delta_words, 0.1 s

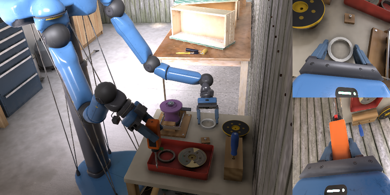R -36 626 796, 70 69 -21, 29 -1 96, 46. L 216 900 1198, -9 67 -74, -99 0 12, 78. Base. Camera 1720, -6 51 86, 99 11 0

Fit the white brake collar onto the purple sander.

R up 1 close 10 L up 5 tipaway 0 close 10 B500500500
